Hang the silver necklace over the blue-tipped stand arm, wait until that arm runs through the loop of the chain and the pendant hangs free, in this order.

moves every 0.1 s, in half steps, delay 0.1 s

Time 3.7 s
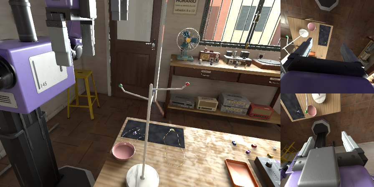C525 R463525344500600500480500402094e392498309 L479504423500600500520500598094e425479480

hold
L502508500500498500500
L503520497500492500492e514504513
L509546494500484500500e528510528
L512574491500474500492e545518540
L520602489500464500500e557526546
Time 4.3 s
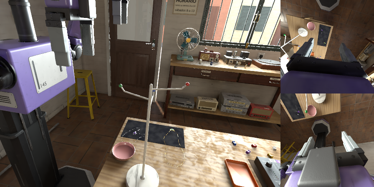C525 R463525344500600500480500402094e392498309 L481513422500600500509500600078e429481484

L521620486500458500493e555528538
L522628482498456500500e543522522
L520630481498454499493e529516507
L520630481500454498500e523512494
L520630483500454500492e523512486
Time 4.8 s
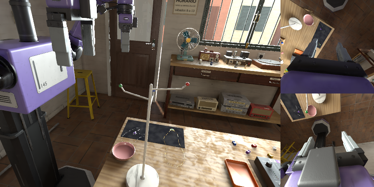C525 R463525344500600500480500402094e392498309 L485538419500600500479500598064e438485488

L523632484500454500500e525512477
L525632484498454500493e526514471
L525632484500454498500e528516464
L525632484500454498492
L523632484500454498500
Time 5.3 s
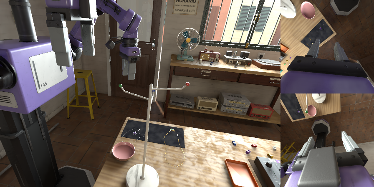C525 R463525344500600500480500402094e392498309 L490569415500600501445499583041e444488481

L523632484500454498493
L523632484500454498500e535534444
L525632484500454498500
L525632484498454499500
L525632484498454499500
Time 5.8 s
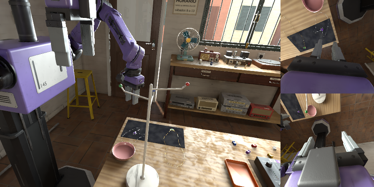C525 R463525344500600500480500402094e392498309 L495598411499600500420499560034e452496468

L523626484500456498500e536560437
L521618484500456498500
L517598487500464498500
L514572490500472498500
L509542494500484498500
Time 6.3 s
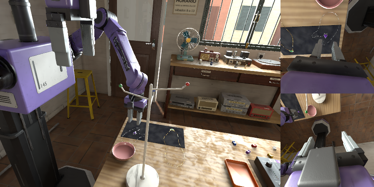C525 R464525344500600500480500402094e392498309 L499619408499600500407499537034e458508457

L505518497
hold
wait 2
L500500500
L500506500500498500500
L502514500
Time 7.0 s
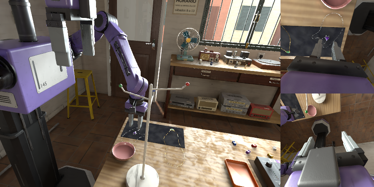C525 R463525344500600500480500402094e392498309 L499621408500600500406500534034e459510455

L502530501500496500500
L504540501500496500500
L504542501
L502538500
L500528500
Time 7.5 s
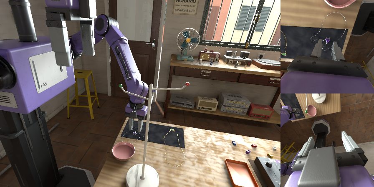C525 R463525344500600500480500402094e392498309 L500628408500600500405500532034e461515453

L500520500
L500512500
hold
hold
hold
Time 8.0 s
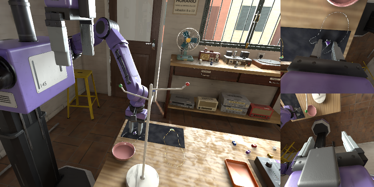C525 R463525344500600500480500402094e392498309 L500631408500600500405500532034e461516452

L500502500
L500500500500500500490
L500500500500500500490
L498500500500500500490
L498500500498498500490
L498500500498498500491
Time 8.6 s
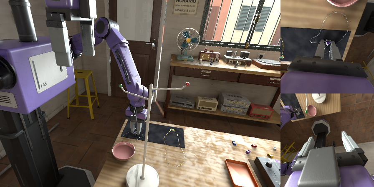C525 R463525344500600500480500402094e392498309 L500630408500600500405500532017e461516452

L500500500500500500492
L500498500
L500492500
L500482500498500500500
L501464496494498501500e499482523
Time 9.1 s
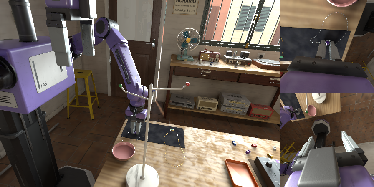C525 R463525344500600500480500402094e392498309 L500629408500600500405500532016e460515452

L502444493490498502500e499472535
L503422489485498506500e498462550
L503402487481498507500e495456561
L504382484475496508500
L505370480473496509500
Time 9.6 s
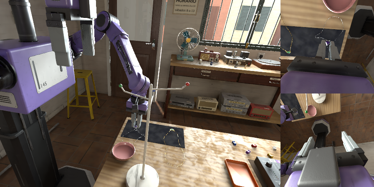C525 R463525344500600500480500402094e392498309 L501615406498600491405501531016e459507463

L507364480471496509500
L507362478471498509500
L509362477473498509500e487474565
L510360475473498509500e489480554
L516362471473496509500e492488543
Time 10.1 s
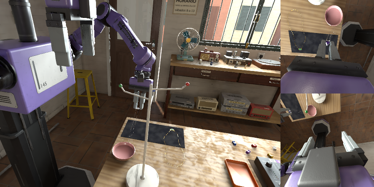C525 R463525344500600500480500402094e392498309 L502586401493595470404501528016e456499477

L520364466471496509500e497496530
L532370455467496510500e508510516
L542378444465496509500e519520501
L550396436467496508500
L552416429469496508500
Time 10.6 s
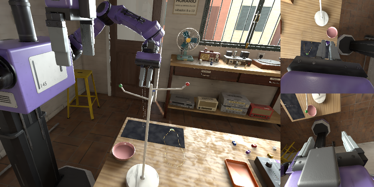C525 R463525344500600500480500402094e392498309 L509555391487584448403501525016e458501480

L542442428475496508500
L528462429479496505500
L511478444484496504500
L502490460488498503500
hold
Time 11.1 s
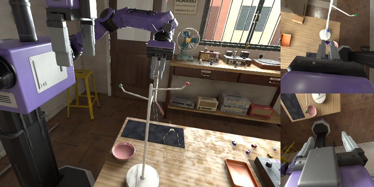C525 R463525344500600500480500402094e392498309 L515546378485575436403500522016e462507471

L498500492
hold
hold
hold
hold
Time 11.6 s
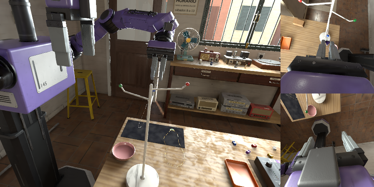C525 R463525344500600500480500402094e392498309 L514546377485574435403500522016e462507470

hold
hold
hold
hold
hold
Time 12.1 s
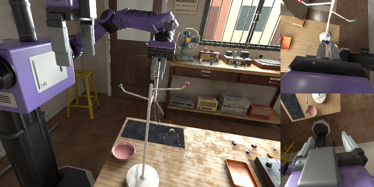C525 R463525344500600500480500402094e392498309 L514546377485574435403500522016e462507470

hold
hold
hold
hold
hold
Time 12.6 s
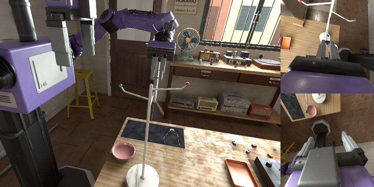C525 R463525344500600500480500402094e392498309 L514546377485574435403500522016e462507470

hold
hold
hold
hold
hold
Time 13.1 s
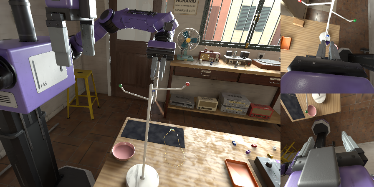C525 R463525344500600500480500402094e392498309 L514546377485574435403500522016e462507470

hold
hold
hold
hold
hold
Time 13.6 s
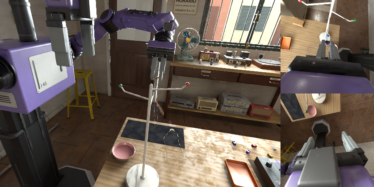C525 R463525344500600500480500402094e392498309 L514546377485574435403500522016e462507470

hold
hold
hold
hold
hold
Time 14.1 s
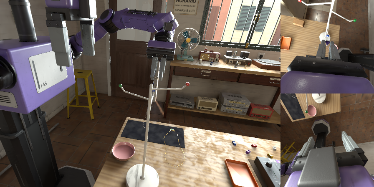C525 R463525344500600500480500402094e392498309 L514546377485574435403500522016e462507470

hold
hold
hold
hold
hold
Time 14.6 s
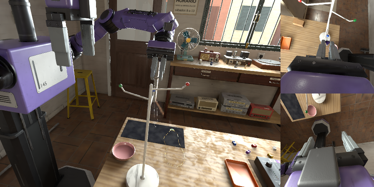C525 R463525344500600500480500402094e392498309 L514546377485574435403500522016e462507470

hold
hold
hold
hold
hold
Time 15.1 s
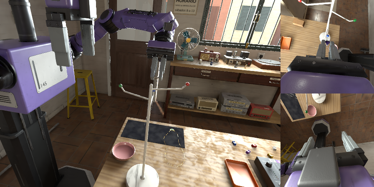C525 R463525344500600500480500402094e392498309 L514546377485574435403500522016e462507470

hold
hold
hold
hold
hold
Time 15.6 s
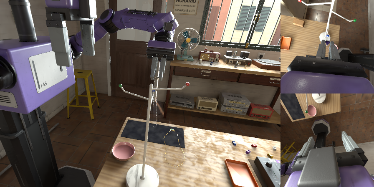C525 R463525344500600500480500402094e392498309 L514546377485574435403500522016e462507470

hold
hold
hold
hold
hold
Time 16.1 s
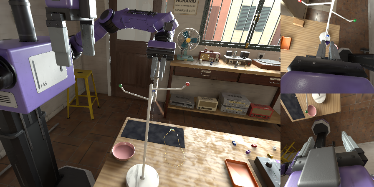C525 R463525344500600500480500402094e392498309 L514546377485574435403500522016e462507470

hold
hold
hold
hold
hold
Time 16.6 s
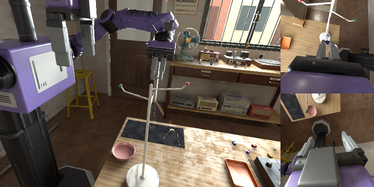C525 R463525344500600500480500402094e392498309 L514546377485574435403500522016e462507470

hold
hold
hold
hold
hold
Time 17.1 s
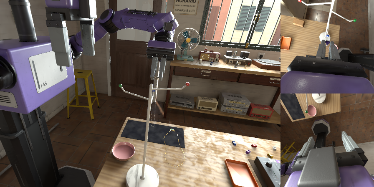C525 R463525344500600500480500402094e392498309 L514546377485574435403500522016e462507470

hold
hold
hold
hold
hold
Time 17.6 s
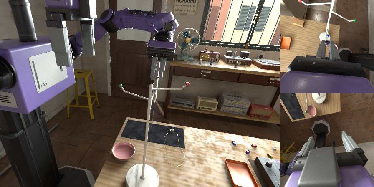C525 R463525344500600500480500402094e392498309 L514546377485574435403500522016e462507470

hold
L499500494
L497500486
L497500478
L495498472
L495498470
L493500471500498498500
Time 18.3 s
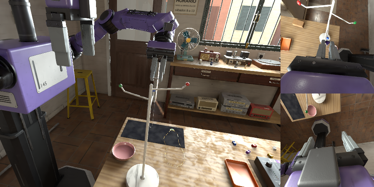C525 R463525344500600500480500402094e392498309 L514546372485575435403500523016e462508466

L493500473
L493500473
L492498469498500500500
L493500465
L492500459
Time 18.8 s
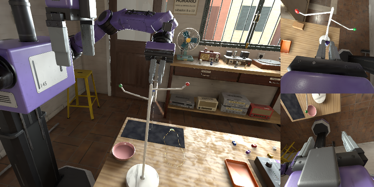C525 R463525344500600500480500402094e392498309 L512546366485574435402500522016e461510461

L492500459
L491500463
L493500473
hold
L499498494
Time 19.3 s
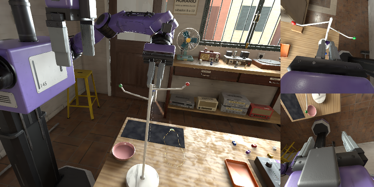C525 R463525344500600500480500402094e392498309 L511547359485574435402500522016e460513455

hold
hold
hold
hold
hold
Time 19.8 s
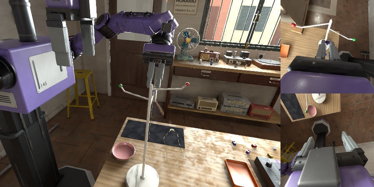C525 R463525344500600500480500402094e392498309 L511546359485574434402500522016e460513455

hold
hold
hold
hold
hold
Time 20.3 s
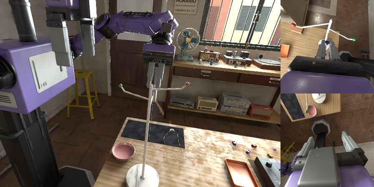C525 R463525344500600500480500402094e392498309 L511546359485574434402500522016e460513455

hold
hold
hold
hold
hold
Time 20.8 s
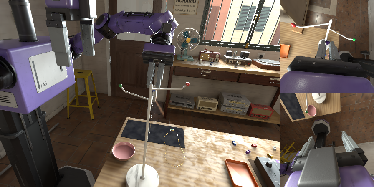C525 R463525344500600500480500402094e392498309 L511546359485574434402500522016e460513455

hold
hold
hold
hold
L491502504
L480502509
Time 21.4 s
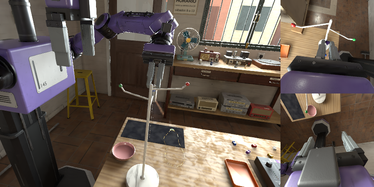C525 R463525344500600500480500402094e392498309 L510546359485574434402500522016e460512455

L460506520
L441508529
L428516534e481446571
L426528533e481456564
L439552528e490476550
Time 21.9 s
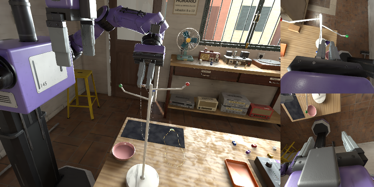C525 R463525344500600500480500402094e392498309 L500548363486574434402501522016e457502468

L457576519e501494531
L478598510e516514515
L493608504e523528502
L498612500e528536495
L500612502e529542493
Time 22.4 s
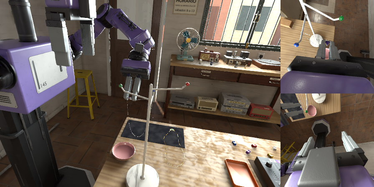C525 R463525344500600500480500402094e392498309 L493566366485574434402500522016e460504471

L502610501e531544490
L509606504e530548488
L515598502e530552488
L522592505e528554489
L526584504e526556489
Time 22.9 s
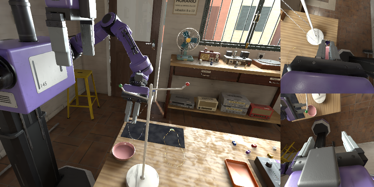C525 R463525344500600500480500402094e392498309 L495589367485574435403500522016e466515469

L526576506e522552490
L522560505e516542492
L516542504e511530495
L509524502e505516497
Le502508500
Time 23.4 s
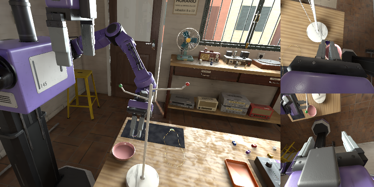C525 R464525344500600500480500402094e392498309 L500603368485574434402500522016e470524467

hold
hold
hold
hold
hold
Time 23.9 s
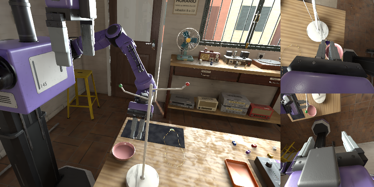C525 R463525344500600500480500402094e392498310 L500604368485574434402500522016e470524467

hold
hold
hold
hold
hold
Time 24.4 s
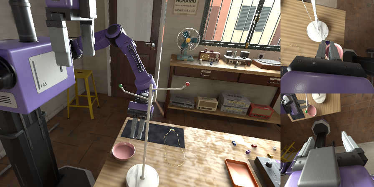C525 R463525344500600500480500402094e392498310 L500604368485574434402500522016e470524467

hold
hold
hold
L500500500500500500515
L500500500500500500512
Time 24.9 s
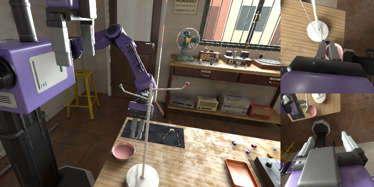C525 R463525344500600500480500402094e392498309 L500604368485574434402500522016e470524467

hold
hold
L500498502500500500505
L499496511
L500494527500500500519
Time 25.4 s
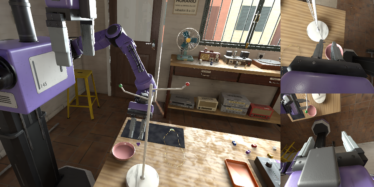C525 R463525344500600500480500402094e392498309 L500604368485574434402500522033e470524468

L501488555
L502482584500500500514
L501476603
L500476609500500500505
L500480591e488478577
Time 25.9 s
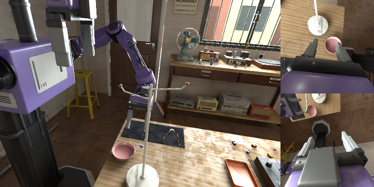C525 R463525344500600500480500402094e392498309 L500601382486574434402501522066e468518482

L499486564e491488556
L500492533e495496530
Le499500513
L501500504
hold
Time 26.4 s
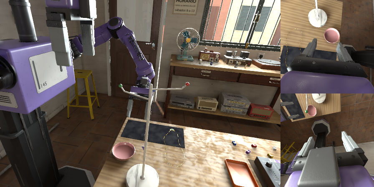C525 R463525344500600500480500402094e392498309 L500598393486574434402501522066e467516490

hold
hold
hold
hold
hold
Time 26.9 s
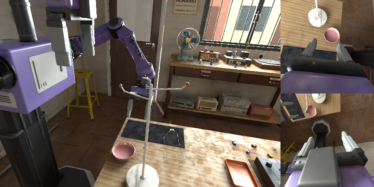C525 R463525344500600500480500402094e392498309 L500598393486574434402500522066e467516490

hold
hold
hold
hold
hold
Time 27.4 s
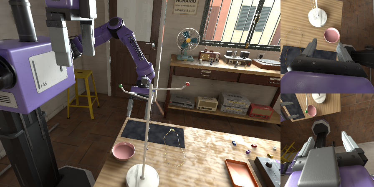C525 R463525344500600500480500402094e392498309 L500598393486574434402500522066e467516490

hold
hold
hold
hold
hold
